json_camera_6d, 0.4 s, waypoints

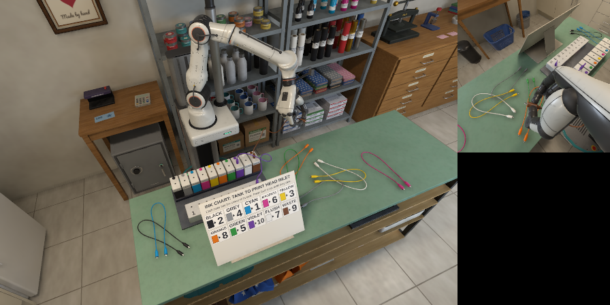R 364 -152 1254, 62 56 54, -56 80 -19, 0, tips 25 52 155, 26 78 156, 9 64 89, -14 61 79, -31 59 72. Base. Camera 1960, -7 -68 -73
{"arm": {"position": [0.364, -0.152, 1.254], "rotation": [0.544, 0.188, -0.818, -0.563, 0.804, -0.191], "gripper": 0.000, "thumb": [0.025, 0.052, 0.155], "index": [0.026, 0.078, 0.156], "middle": [0.009, 0.064, 0.089], "ring": [-0.014, 0.061, 0.079], "little": [-0.031, 0.059, 0.072]}, "base": [0.000, 0.000, 0.000]}

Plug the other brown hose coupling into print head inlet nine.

{"arm": {"position": [0.287, -0.132, 1.245], "rotation": [0.267, 0.540, -0.798, -0.762, 0.625, 0.168], "gripper": 0.000, "thumb": [0.029, 0.076, 0.141], "index": [0.031, 0.057, 0.144], "middle": [0.009, 0.064, 0.089], "ring": [-0.014, 0.062, 0.079], "little": [-0.031, 0.059, 0.072]}, "base": [0.000, 0.000, 0.000]}
